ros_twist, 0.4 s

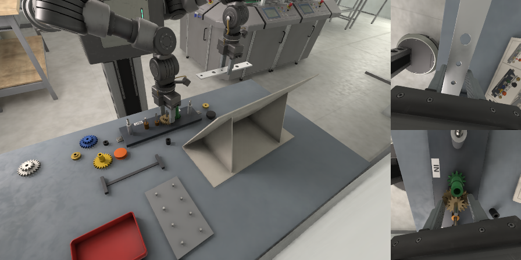R 480 15 892, 0 0 -100, 97 25 0, 48. L 428 327 997, 0 0 -100, 100 0 0, 39. Base. Camera 1010 -214 1401, -57 40 -71, 52 85 6

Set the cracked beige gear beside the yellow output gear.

right_twist: {linear: {x: 0.000, y: 0.001, z: -0.001}, angular: {x: 0.00, y: 0.00, z: 0.00}}
right_gripper: {position: 0.023}
left_twist: {linear: {x: 0.000, y: 0.000, z: 0.000}, angular: {x: 0.00, y: 0.00, z: 0.00}}
left_gripper: {position: 0.029}
cmd_vel: {linear: {x: 0.000, y: 0.000}, angular: {z: 0.000}}
